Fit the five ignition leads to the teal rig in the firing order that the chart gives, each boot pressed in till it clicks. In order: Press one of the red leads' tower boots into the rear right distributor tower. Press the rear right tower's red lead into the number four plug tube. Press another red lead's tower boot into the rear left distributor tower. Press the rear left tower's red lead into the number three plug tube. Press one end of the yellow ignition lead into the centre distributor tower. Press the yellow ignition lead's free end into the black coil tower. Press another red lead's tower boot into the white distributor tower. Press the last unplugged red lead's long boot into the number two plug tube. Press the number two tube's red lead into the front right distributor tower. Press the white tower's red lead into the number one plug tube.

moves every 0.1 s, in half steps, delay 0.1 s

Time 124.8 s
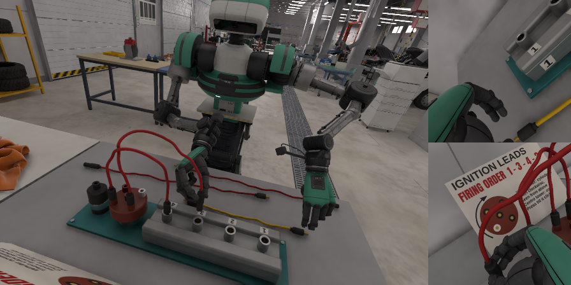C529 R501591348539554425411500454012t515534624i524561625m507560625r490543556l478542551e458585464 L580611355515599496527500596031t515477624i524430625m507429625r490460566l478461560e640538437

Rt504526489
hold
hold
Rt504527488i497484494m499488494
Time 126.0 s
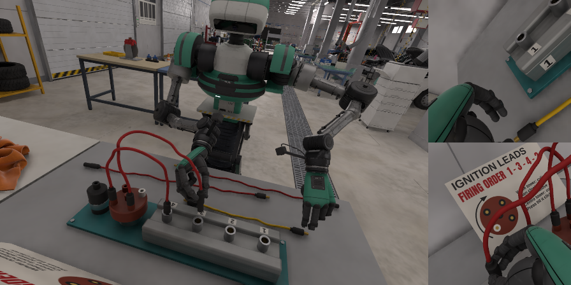C529 R501591348539554425411500454011t515535624i524562625m506560625r490543556l478542551e458585464 L580611355515599496527500596031t515477624i524430625m507429625r490460566l478461560e640538437

hold
hold
hold
hold
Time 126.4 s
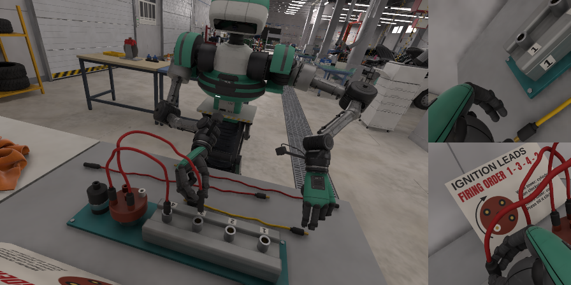C529 R501591348539554425411500454011t515535624i524562625m506560625r490543556l478542551e458585464 L580611355515599496527500596031t515477624i524430625m507429625r490460566l478461560e640538437

hold
hold
hold
hold
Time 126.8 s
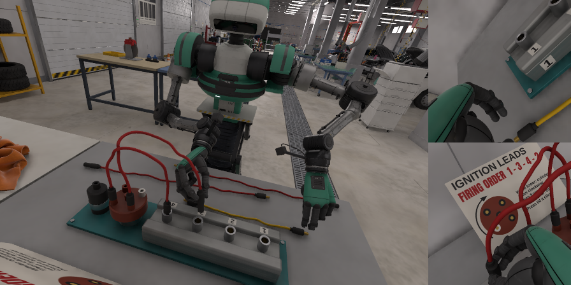C529 R501591348539554425411500454011t515535624i523562625m506560625r490543556l478542551e458585464 L580611355515599496527500596031t515477624i524430625m507429625r490460566l478461560e640538437

hold
hold
hold
hold
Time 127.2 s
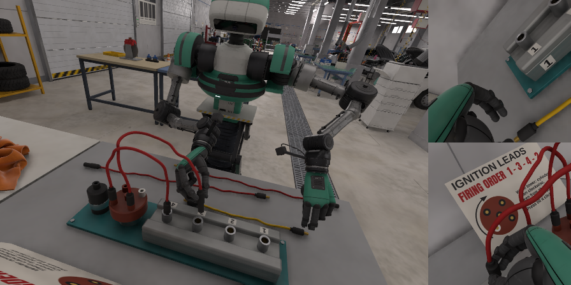C529 R501591348539554425411500454011t515535624i523562625m506560625r490543556l478542551e458585464 L580611355515599496527500596031t515477624i524430625m507429625r490460566l478461560e640538437

hold
hold
hold
hold
hold
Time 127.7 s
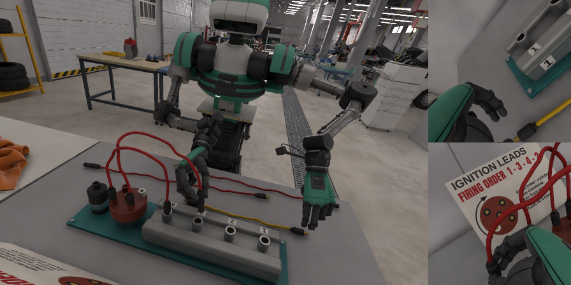C529 R501591348539554425411500454011t515535624i523562625m506560625r490543556l478542551e458585464 L580611355515599496527500596031t515477624i524430625m507429625r490460566l478461560e640538437

Rt505527489
hold
hold
hold
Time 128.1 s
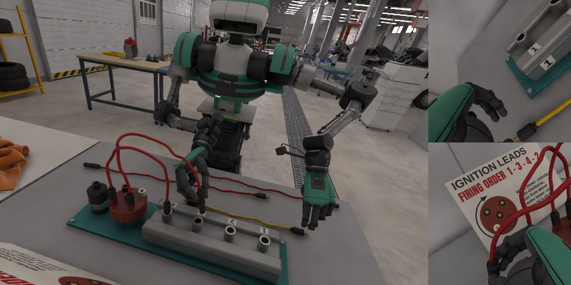C529 R501591348539554425411500454011t515535624i524562625m506559624r490543556l478542551e458585464 L580611355515599496527500596031t515477624i524430625m507429625r490460566l478461560e640538437

hold
hold
Rt505526489m499490495
hold
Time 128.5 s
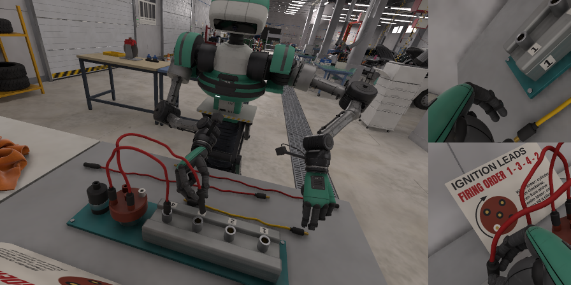C529 R501591348539554425411500454011t515535624i524562625m506559624r490543556l478542551e458585464 L580611355515599496527500596031t515477624i524430625m507429625r490460566l478461560e640538437

hold
hold
Ri497483493m500495498
Rt504523491i497480493m500498500
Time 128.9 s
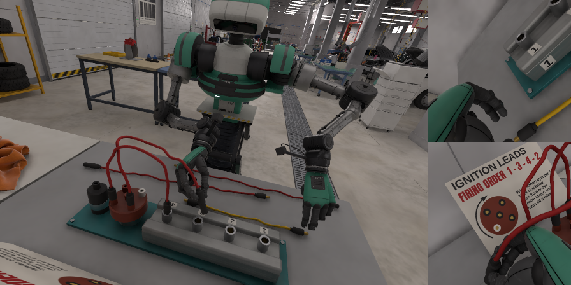C529 R501591348539554426411500454005t515537623i524563626m505550620r490543556l478542551e458585464 L580611355515599496527500596031t515477624i524430625m507429625r490460566l478461560e640538437

Rt504521492
Rt504520492i497480493m501500500
Rt505516494i496484494m501502501
Rt505512496i496486495m501504502
